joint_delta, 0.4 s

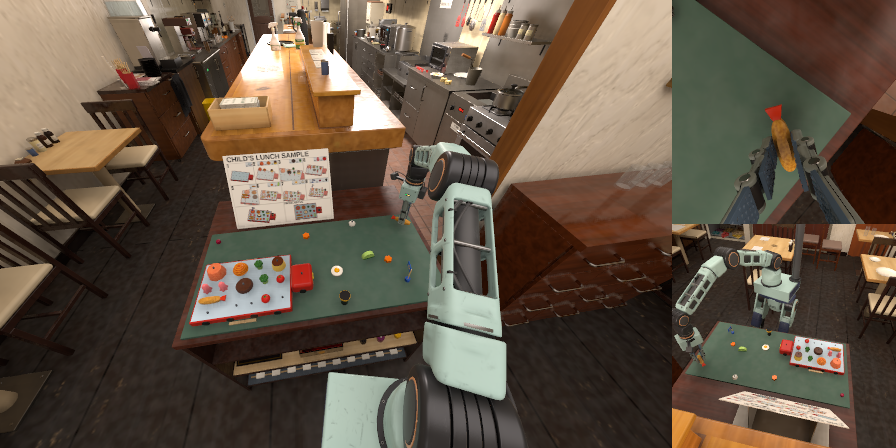R joints 10 64 8 53 -8 63 -67, 691 -79 62, 0 0 -100, 90 -44 0, 20. Torso joints 368. Base. Camera 1 141 707, 70 6 -71, 8 -100 0

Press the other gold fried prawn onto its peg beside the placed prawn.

R444378473666532456695481 B500500500
